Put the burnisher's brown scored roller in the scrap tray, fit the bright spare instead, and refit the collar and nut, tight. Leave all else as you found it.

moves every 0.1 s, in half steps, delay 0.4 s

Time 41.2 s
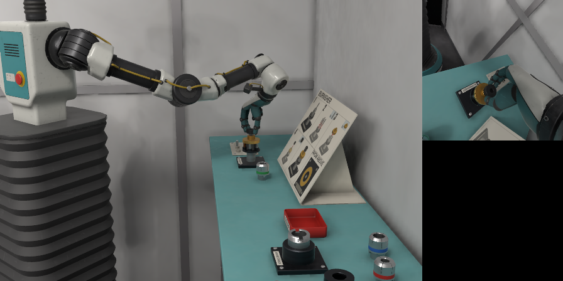C515 R534612692500600501443499582027t516526624i523568625m506569625r490542557l478542552e476568647

hold
Rt499509498m500496499
R494496500t500507498i500497499m500497499
Rt499506498r500500501l500500501
Rt499505499i500498499m500498499r500499502
R494494500500502500500t500503500i500499500m500499500r500500501
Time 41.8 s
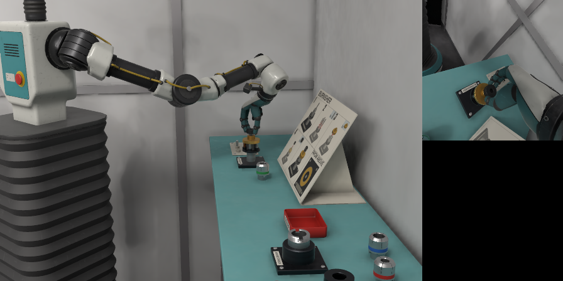C515 R533612692500600500443500582027t515526625i523568625m506568625r490543556l478542551e476568647

R494494500500506500500t500501500i500500501m500500501r500500499l500500499
R496496498500522500500t500499500i500502500m500502500
R496498498500548500500t500497500i500504500m500504500
R494496497500572500500t500495500i500506500m500506500r500499502l500500501
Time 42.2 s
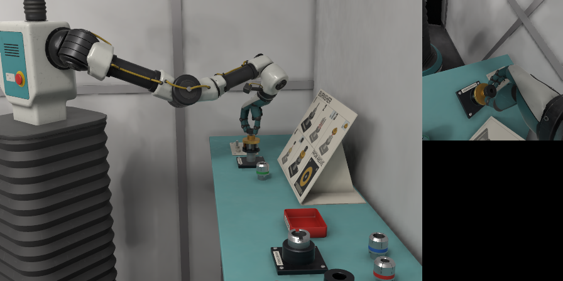C515 R533612692500600500444500583028t515525624i524568625m506568625r490542557l478542552e476568647

R494496497501588499500i500504500m500504500r500500504l501498505
R493496498501598499500r500499504l501499503
R494496500501606501500t500499500r500499506l501498505
R494496503501610501500l500499504
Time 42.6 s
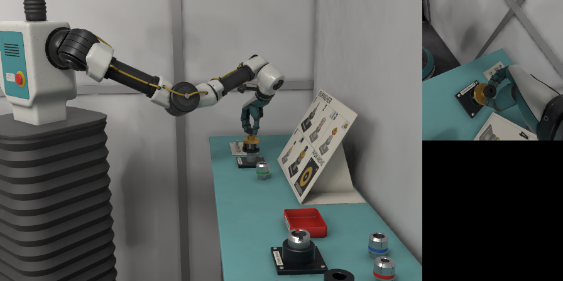C515 R533612692500600500469500595035t515522625i524572626m506573626r490542556l478542551e473577637

R496496504501612501500r500499505
R496498504500618500500r500500502
R497498503500620500500r500500502l501500501
R496498501500624500500l501500501
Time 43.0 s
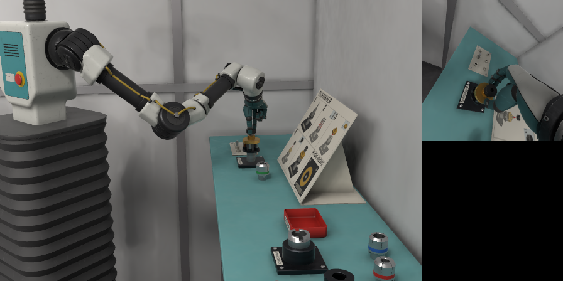C515 R533612691500600500536500593040t515519625i524574625m506574626r490541563l478539557e465589625

R496498501500624500500
R497496503497624500500
R497498503496622501500
R497496503497622503500
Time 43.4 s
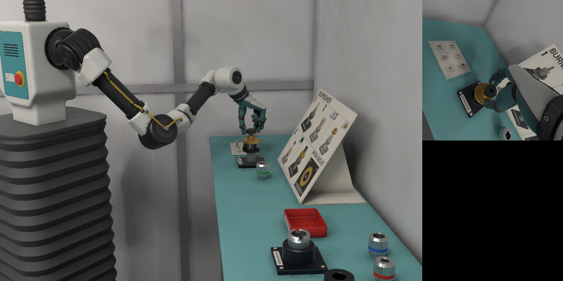C515 R533612692500600502592500539040t515519625i524574625m506574626r490540566l479539559e454598636

R496498501499622501500
R497496500499618501500
R497496500497612503500
R496494501497596503500
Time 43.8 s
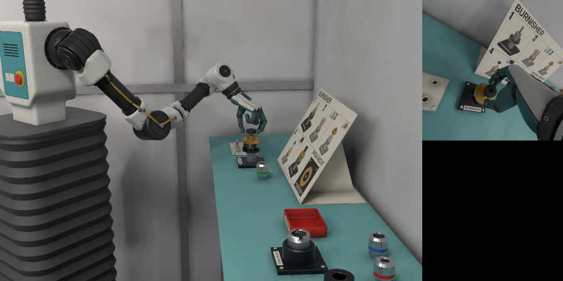C515 R533612692500600502591501459040t515519625i524574625m506574626r490541566l479539559e450594657

R494494500499574501500
R496494498500542500500
hold
R496494498
